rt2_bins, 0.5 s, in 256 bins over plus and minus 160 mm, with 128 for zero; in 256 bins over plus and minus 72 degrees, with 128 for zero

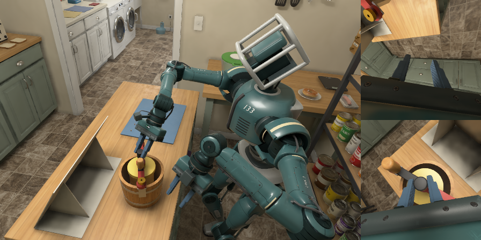R 540 81 1102, 45 38 -81, 64 -77 -1, 27. L 443 323 1138, 47 12 -87, -61 76 -23, 44. Base. Camera 553 764 1772, -18 -78 -60, -98 18 6

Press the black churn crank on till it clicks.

0 128 128 112 128 128 128 252 128 128 128 128 128 128 152 128 128 128
